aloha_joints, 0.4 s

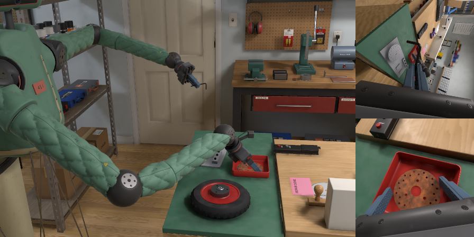R joints 53 13 -64 76 -148 60 32, 958 113 20, 56 27 -78, 42 -91 -1, 110. L joints -9 91 -5 110 -42 26 23, 716 531 252, 63 -60 -48, 28 -40 87, 4. Torso joints 812. Base. Camera 798 -1341 809, -9 93 -37, 100 9 -4
[-0.162, 1.594, -0.092, 1.915, -0.726, 0.452, 0.408, 0.04, 0.927, 0.222, -1.115, 1.321, -2.581, 1.050, 0.564, 1.00, 0.812, 0.000, 0.000, 0.000]

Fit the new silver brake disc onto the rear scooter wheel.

[-0.165, 1.591, -0.087, 1.914, -0.731, 0.453, 0.411, 0.00, 0.946, 0.221, -1.107, 1.330, -2.565, 1.073, 0.561, 1.00, 0.812, 0.000, 0.000, 0.000]
